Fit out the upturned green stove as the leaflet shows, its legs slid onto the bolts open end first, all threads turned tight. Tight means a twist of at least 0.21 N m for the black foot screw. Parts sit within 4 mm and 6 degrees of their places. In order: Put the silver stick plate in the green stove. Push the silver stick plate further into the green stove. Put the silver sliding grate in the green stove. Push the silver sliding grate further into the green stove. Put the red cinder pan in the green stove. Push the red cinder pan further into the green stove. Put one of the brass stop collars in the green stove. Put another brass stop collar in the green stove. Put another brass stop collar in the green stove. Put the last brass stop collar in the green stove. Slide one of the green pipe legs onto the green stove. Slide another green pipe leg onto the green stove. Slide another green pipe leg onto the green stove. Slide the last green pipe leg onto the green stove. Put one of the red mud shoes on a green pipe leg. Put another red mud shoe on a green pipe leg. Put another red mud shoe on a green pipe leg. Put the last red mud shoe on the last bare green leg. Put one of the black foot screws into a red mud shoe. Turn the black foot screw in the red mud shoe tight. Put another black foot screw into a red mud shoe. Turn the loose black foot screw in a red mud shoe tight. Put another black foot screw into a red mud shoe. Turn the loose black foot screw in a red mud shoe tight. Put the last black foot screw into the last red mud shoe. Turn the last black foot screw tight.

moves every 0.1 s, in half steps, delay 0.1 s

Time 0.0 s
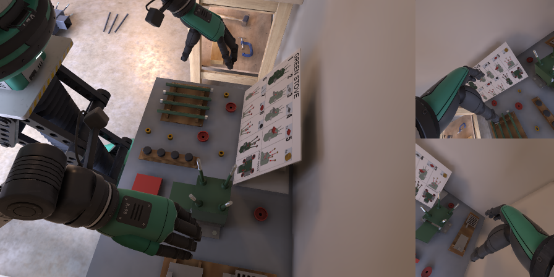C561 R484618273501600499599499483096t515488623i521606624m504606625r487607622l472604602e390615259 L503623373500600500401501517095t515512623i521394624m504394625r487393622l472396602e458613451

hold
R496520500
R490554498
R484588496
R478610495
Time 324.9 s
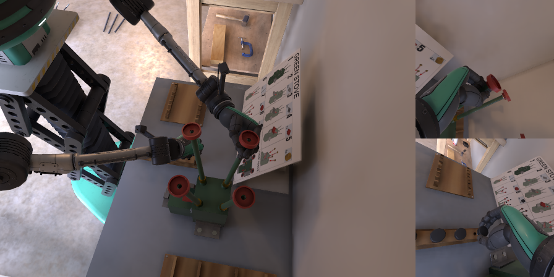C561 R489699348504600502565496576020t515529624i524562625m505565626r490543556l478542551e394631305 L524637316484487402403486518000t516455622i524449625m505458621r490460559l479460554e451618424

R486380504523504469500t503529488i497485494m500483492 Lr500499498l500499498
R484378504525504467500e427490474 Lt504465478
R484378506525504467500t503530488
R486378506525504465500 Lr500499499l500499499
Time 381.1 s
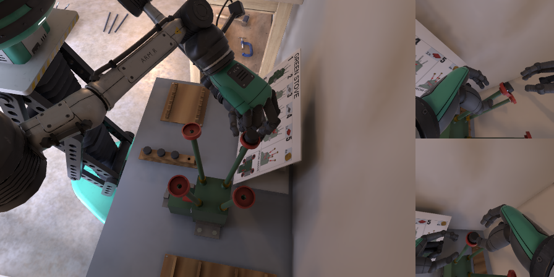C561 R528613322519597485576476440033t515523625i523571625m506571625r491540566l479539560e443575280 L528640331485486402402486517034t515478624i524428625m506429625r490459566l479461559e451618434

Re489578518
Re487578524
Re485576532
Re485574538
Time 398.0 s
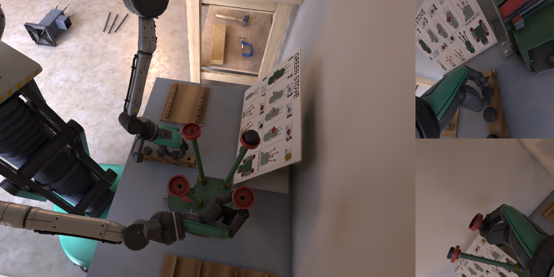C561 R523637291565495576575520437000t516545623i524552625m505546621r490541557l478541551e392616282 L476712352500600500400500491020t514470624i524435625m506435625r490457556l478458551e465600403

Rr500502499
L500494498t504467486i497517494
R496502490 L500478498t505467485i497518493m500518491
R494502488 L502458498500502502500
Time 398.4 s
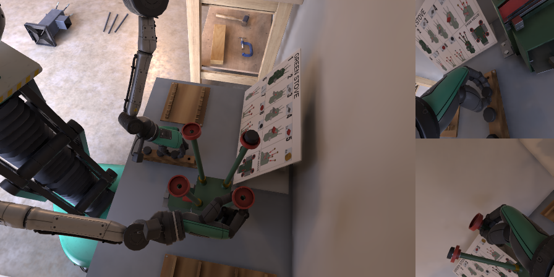C561 R522637292565495576575520437000t516545623i524552625m505546621r490543556l478542551e392616282 L476710352500600500400500491019t514470624i525435625m505435625r490457556l478458551e466599404

R492502488498502500500e492504486 L510434498496506502500t504467486m500518492e515454534
R492502486e492502484 L524414495492510500500t504466484e515438550
Re494502490 L542400493486518500500t505463482i496519493m500519491e508426568
L558394490480526503500t505464483e494420584
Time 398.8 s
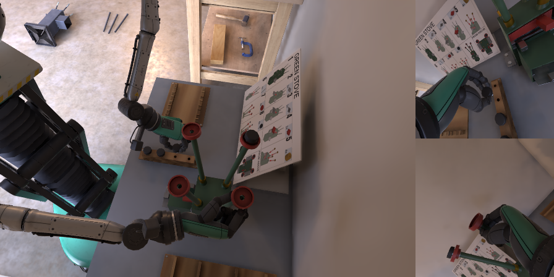C561 R522637291565495576575519437000t516545623i524552625m505546621r490543556l478542551e391616281 L483690351499600492400499502019t514469623i525435625m504435625r490457556l478458551e468587415

L564390490476528505500m501519491e481420589
L566388488476528505500t505465484e470430581
Rt504534479i493477488 L564386484478522505500e468440567
L562386482482512507500t505466485i496518493m500518492e473452547
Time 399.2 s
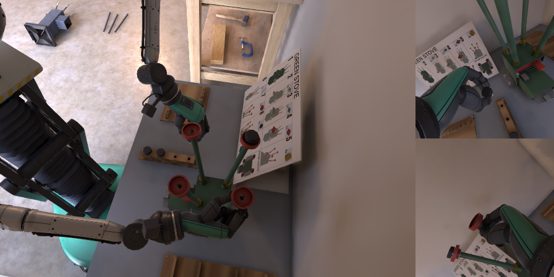C561 R522637292565495576575519437000t516545623i524552625m505546621r490543556l478542551e391616280 L497665347492597476402497519019t514470624i524435625m505435625r490457556l478458551e463571431

L557384476488498512500t504470487i497516494m500516493e485460526
L551382473497482518500t502478492i497512496m501512495e500470504
L545382467505466522500t503476492i498513496m501513495e519472479
L537386463513456526500t503472489i497515495m501515494e539468453
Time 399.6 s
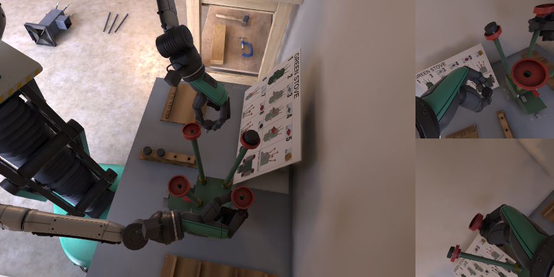C561 R522637292565495576575519437000t516545623i524552625m505546621r490543556l478542551e391616281 L507643343485595472401486507020t514471624i524435625m506435625r490457556l478458551e463564433

L529394457519448529500t504468486i497517494m500516493e550466429
L525402451525444529500t504466485m500517492e555462404
L524408437529446525500t505465484i497519493m499518492
L526412417531452519500t505463482i497520492m499519491
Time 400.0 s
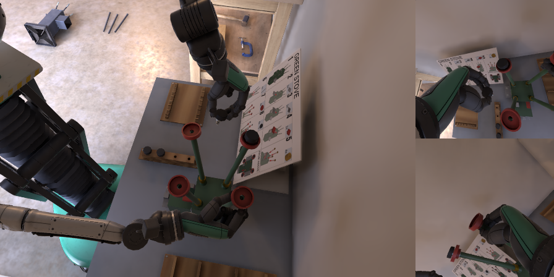C561 R522637292565495576575519437000t516545623i524552625m505546621r490543556l478542551e391616280 L513622333475595479411469466019t514470624i524435625m506435625r490457556l478458551e474556414

L525430393532468509500
L523454377534486499500t505464483
L520480367532502489500t505465484i495519493
L516498367528514485500
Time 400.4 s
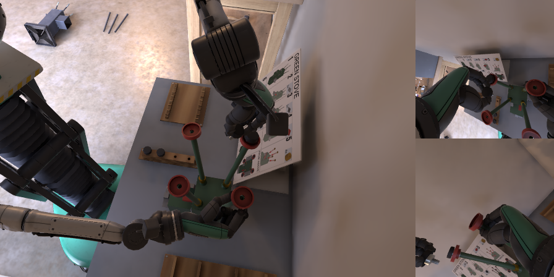C561 R522637291565495576575519437000t516545623i524552625m505546621r490543556l478542551e391616280 L519610310475597498417478448019t514470624i525436625m506435625r490457556l478458551e478551376

L513510382524518483500t505467485i495518493m500517492
L511514396520516483500t505468486i496517493
L506522422514512486500t505469487i497517494m500516493
L497534458508508490500m499516493
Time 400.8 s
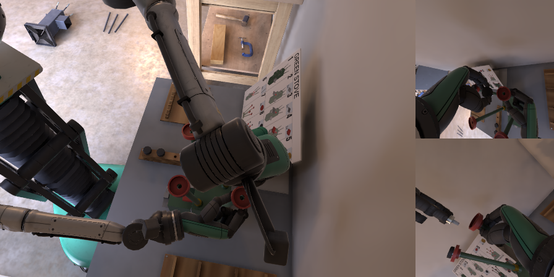C561 R522637291565495576575519437000t516545623i524552625m505546621r490543556l478542551e391616281 L523614287486598515410493457020t515470624i524435625m507435625r490457556l478458551e466556346

Rt504534480i493476487 L496532486504504492500t504468486
L498518496
hold
Lt504468486i497519493m500517492
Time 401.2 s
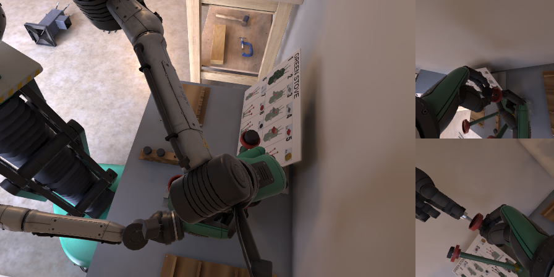C561 R522637291565495576575519437000t516545623i524552625m505546621r490543556l478542551e391616280 L523617287488598516409496458019t515470624i524435625m506435625r490457556l478458551e465559343

hold
hold
hold
L496498498
hold
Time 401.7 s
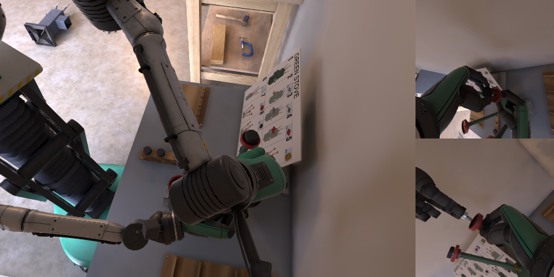C561 R522637291565495576575519437000t516545623i524552625m505546621r490543556l478542551e391616280 L523617287488598516409496458019t515470624i524435625m506435625r490457556l478458551e465559344

hold
hold
L496500496
L496504496
L496506494
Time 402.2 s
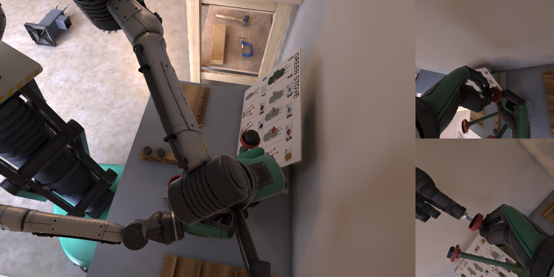C561 R522637291565495576575519437000t516545623i524552625m505546621r490543556l478542551e391616280 L522618287488598516409496458019t515470624i524435625m506435625r490457556l478458551e465559344

L496506494502500498500
L496508496
L496510498500500498500
L496510498e502494506
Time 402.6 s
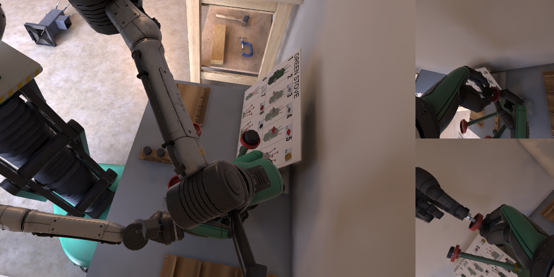C561 R522637291565495576575519437000t516545623i524552625m505546621r490543556l478542551e391616280 L522620287490598516409497458019t515470624i524435625m506435625r490457556l478458551e465560343

L496508498
L496506498
Rt503533480 L496510498
L496508498
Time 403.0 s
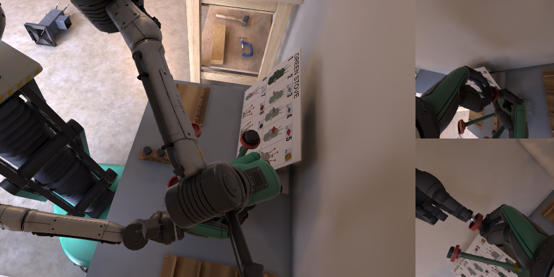C561 R522637291565495576575519437000t516545623i524552625m505546621r490543556l478542551e391616281 L522622287490598516409497458019t515470624i524435625m506435625r490457556l478458551e465560343

L496506498
L496504498
hold
hold
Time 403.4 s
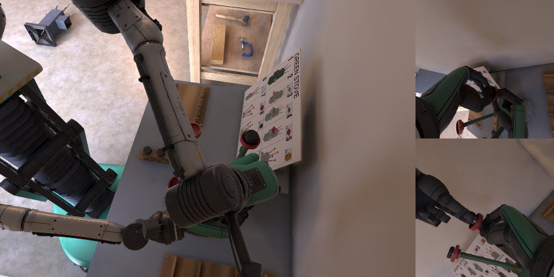C561 R522637291565495576575519437000t516545623i524552625m505546621r490543556l478542551e391616281 L522623287490598516409498458019t515470624i524435625m506435625r490457556l478458551e465561344

L498500496500504502500t504466485
L498500496498508504500
L498500496498512504500
L498498496498522504500
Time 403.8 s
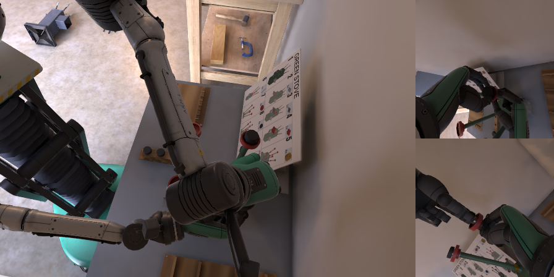C561 R522637291565495576575519437000t516545623i524552625m505546621r490543556l478542551e391616281 L522623287489598516407496463019t515470624i524435625m506435625r490457556l478458551e466560346

L498498496494556508500
L498498498488588514500
L498498500487604518500e545486605
L498498498487610520500
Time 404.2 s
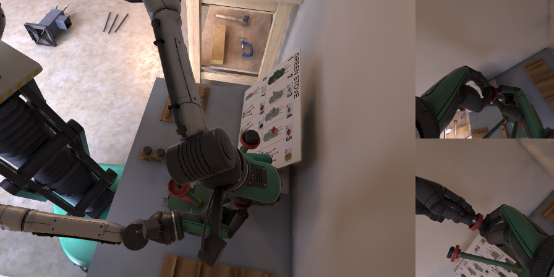C561 R522637292565495576575519437000t516545623i524552625m505546621r490543556l478542551e391616281 L522623287489598517403486520019t515470624i524435625m506435625r490457556l478458551e475556364

L500498498487606518500
L500498498486600516500
L500498498488594516500
L500498498488592516500
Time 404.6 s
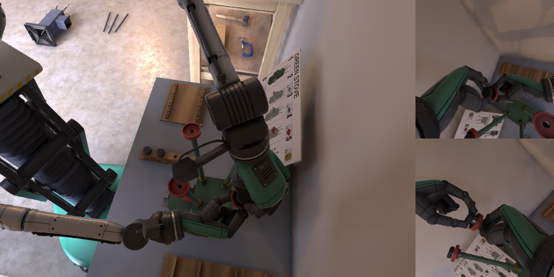C561 R522637292565495576575519437000t516545623i524552625m505546621r490543556l478542551e391616281 L522623288489598517454480586019t515470624i524435625m506435625r490457556l478458551e478562375

L500498498488588514500
L500500498490568512500
Rt503533481i493476486 L500500498492548510500
L498500500496540508500
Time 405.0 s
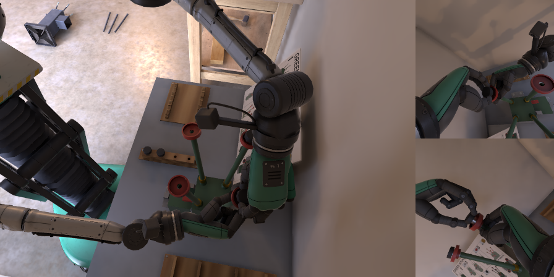C561 R522637291565495576575519437000t516545623i524552625m505546621r490543556l478542551e391616281 L522623287489598516496484599019t515470624i524435625m506435625r490457556l478458551e476568368

L498500500496538506500
L500500498496536506500
L498502498498526504500e453490403
R492504486 L494502500500512502500e468492441
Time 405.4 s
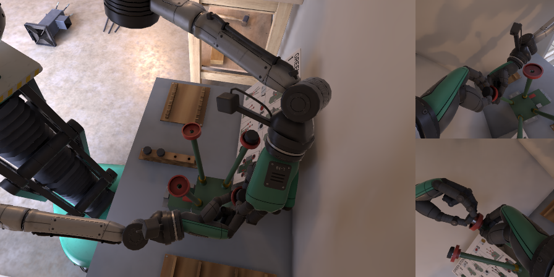C561 R522637291565495576575519437000t516545623i524551624m505546621r490543556l478542551e391616281 L522623287489598515522487597019t516470624i524435625m506435625r490457556l478458551e469567351

hold
hold
L498502498t502468487i497518494m499516493
L500500498502496498500t501484495i498509498m500508497e515508528
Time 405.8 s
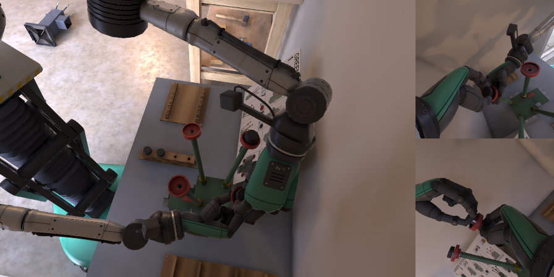C561 R522637292565495576575519437000t516545623i524551624m505546621r490543556l478542551e391616281 L522623288489598516523487596019t515470624i524435625m506435625r490457556l478458551e468566348

L500500498502488498500t500501500i500499500m501500500
L500500500504474496500m501499500
L500500500506460494500t500501500i500498500m500498500
Rt506537476i494478488 L498502498506454492500t500501500i500499500m500498500
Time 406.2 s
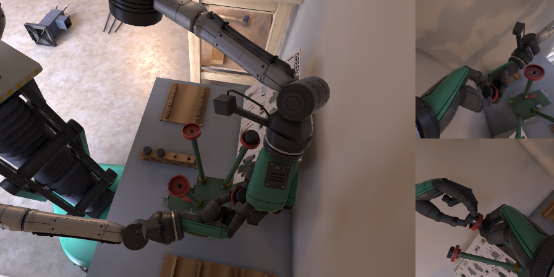C561 R522637292565495576575519437000t516545623i524551624m505546621r490543556l478542551e391616281 L522623288489598516501484599025t515472624i524432625m506433625r490457556l478458551e474570363

L498502498506452492500t500503500i500498500m500498500e518496560
L498500496506448492500t500504500i500497500m500498500
Rt505536477 L498498496508430488500t500503500
L496496496510414486500t500502500i500499500r500501502l500501501
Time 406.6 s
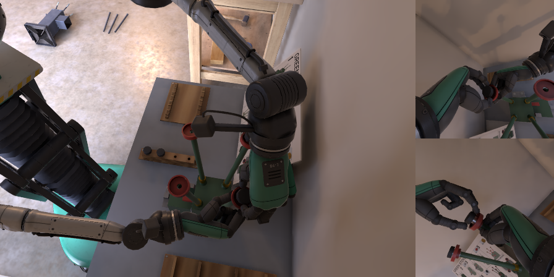C561 R522637292565495576575519437000t516546622i524552625m505546621r490543556l478542551e391617280 L522624288489598517463480591030t515476624i524429625m506431625r490457556l478458551e478568374

L494498496512406484500i499501500r500503503
L494498496512404484500i499502500r500502506l501502505e497472478
L496498494512402484500r500501504l501501503
L496498494514398484500l501501506
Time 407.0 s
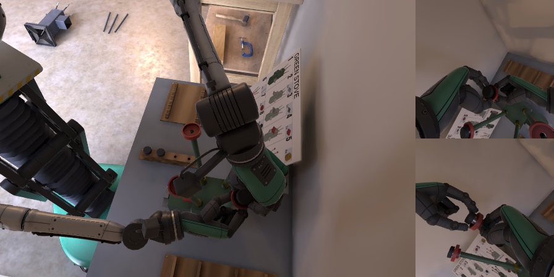C561 R522637292565495576575519437000t516546622i523552625m505546621r490543556l478542551e391616281 L522623288488598515407484533030t515476624i523430625m506431625r490460561l479460555e477563371

L496500494514398484500r500499504e471490411
L494500494514402484500l500501504
L494498496512420486500l500500502
L492502496510444490500r500500502l500500501
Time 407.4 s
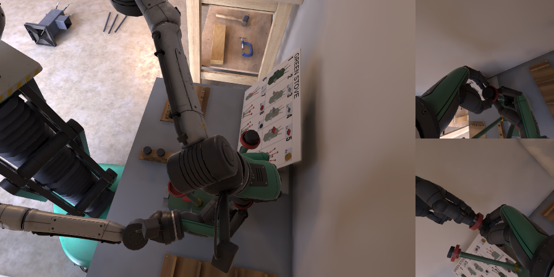C561 R522637292565495576575519437000t516546622i523552625m505546621r490543556l478542551e391616281 L522624287489598515404493474030t515476624i523431625m506430625r490459565l479461559e470563352

L496502498508456494500
L496502498508458494500r500501501
L494500496506462494500
L492500496504478496500
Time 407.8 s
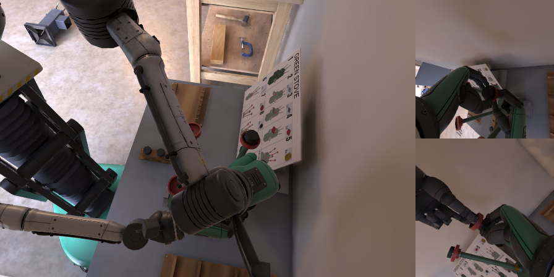C561 R522637292565495576575519437000t516546622i523552625m505546621r490543556l478542551e391616281 L522624287489598515418500443030t515476624i523431625m506431625r490460566l479461559e459566337

hold
hold
hold
hold
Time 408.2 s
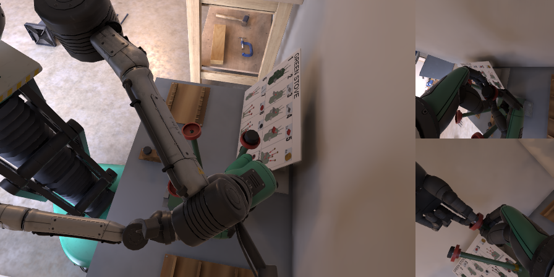C561 R522637292565495576575519437000t516546622i523552625m505546621r490543556l478542551e391616281 L521624288489598516418500442030t515476624i523430625m506431625r490460566l479461559e457567335

L498500496
Lm500499500
Le500514502
Lt500498500i500504500m500503500
